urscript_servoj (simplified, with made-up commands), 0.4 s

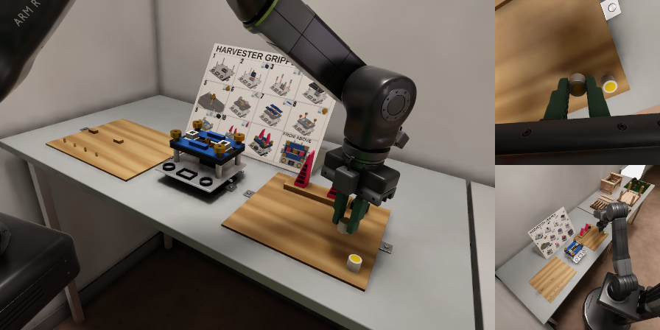R joints 54 56 67 0 57 -20, 367 -529 60, 0 -1 -100, -55 -83 0, 20. Torso joints 485. Base. Camera -116 -477 399, 85 24 -47, 31 -95 7
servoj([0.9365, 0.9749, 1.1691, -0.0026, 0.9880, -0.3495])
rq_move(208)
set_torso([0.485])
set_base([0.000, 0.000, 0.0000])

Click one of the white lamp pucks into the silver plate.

servoj([0.8178, 0.7908, 1.3764, 0.0055, 0.9673, -0.3134])
rq_move(255)
